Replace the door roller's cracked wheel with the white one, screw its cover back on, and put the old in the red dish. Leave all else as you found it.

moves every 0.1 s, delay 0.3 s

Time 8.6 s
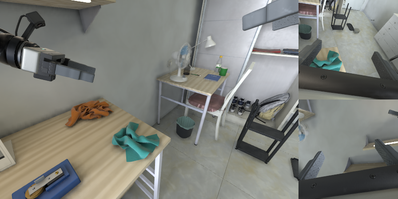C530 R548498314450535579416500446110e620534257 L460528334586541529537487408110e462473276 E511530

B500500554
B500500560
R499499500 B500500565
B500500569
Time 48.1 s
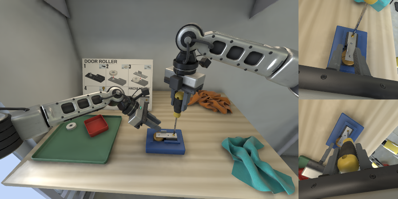C534 R524566335500600500551499414033e588527307 L509595339577564496494500400024e418551290 E491534

R500500500500556500500
R501500500500555500500e502494498
R500500500500555500500
R500499499500556500500
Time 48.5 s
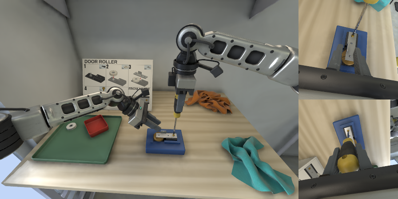C534 R524566335500600499470499405033e589526306 L509595339577564496494500400024e418551290 E491534

R500500499500556500500
R500500500500555500500
R500500500500555500500
R500499500500556500500
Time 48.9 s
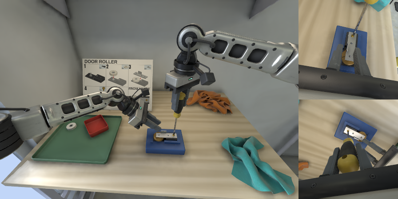C534 R524566335500600499409499458033e589524306 L509595339577564496494500400024e418551290 E491534

R500500500500556500500e501493498
R500500500500555500500
R500499500500555500500
R500500499500556500500
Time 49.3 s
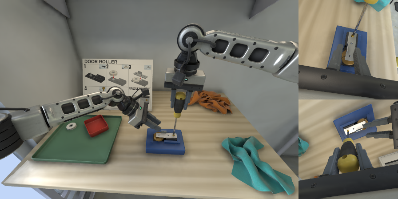C534 R524566335499600500408499540033e590522305 L509595339577564496494500400024e418551290 E491534

R500500500500556500500
R500500500500553500500
R500504500500540500500
R500508500500524500500
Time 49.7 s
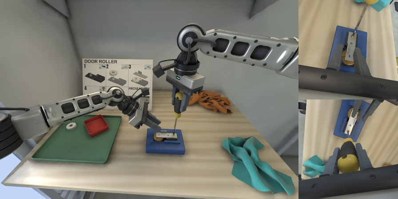C534 R524566335500600500468499595033e590521305 L509595339577564496494500400024e418551290 E491534

R500507500500504500500
R500504500499486500500
R500504500499466500500e500500500
R500504500500451500500
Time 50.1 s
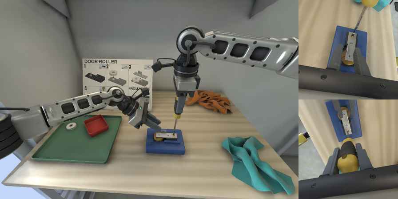C534 R524568335500600501505499600033e590521305 L509595339577564496494500400024e418551290 E491534

R500504499500445500500
R501504500499444500500
R501504500499443500500
R501504500499443500500
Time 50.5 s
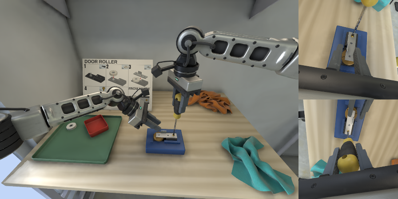C534 R524568335500600501445499584033e590521305 L509595339577564496494500400024e418551290 E491534

R500504500500443500500
R500504500500443500500
R500504500500443500500
R500504500499443500500e499503501
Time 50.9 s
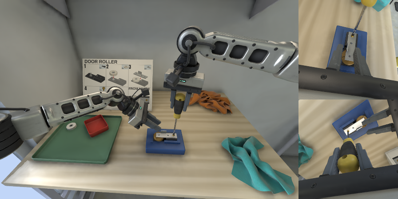C534 R524568335499600500401499516033e590524306 L509595339577564496494500400024e418551290 E491534

R500504501499443500500e500500500
R500504500500443500500e499503501
R500504500500443500500e500506501
R500504500500443500500e499504501
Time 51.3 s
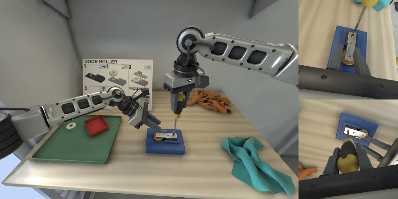C534 R524568335500600499422499437033e589524306 L509595339577564496494500400024e418551290 E491534

R500504500500443500500
R500504500500443500500
R500504501500444500500
R500504501500443500500
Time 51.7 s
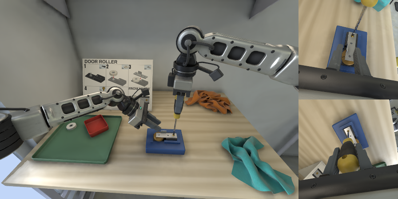C534 R524567335500600500495500400033e589526306 L509595339577564496494500400024e418551290 E491534

R500504500500443500500
R499504500500443500500
R499504500500443499500
R500504500500447500500e500501500
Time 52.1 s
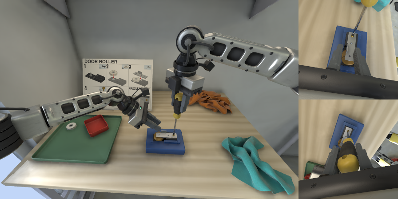C534 R524567335500600500571500429033e589527307 L509595339577564496494500400024e418551290 E491534

R500504500500467500500
R500504500500487500500
hold
hold
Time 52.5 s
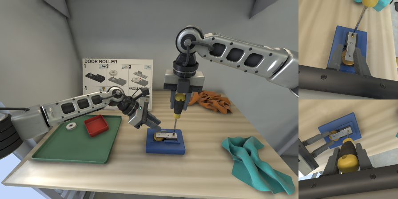C534 R524567335500600500599500488033e589528307 L509595339577564496494500400024e418551290 E491534

R500500501
R500496501499503500500
R500495500500523500500
R500497500501544500500
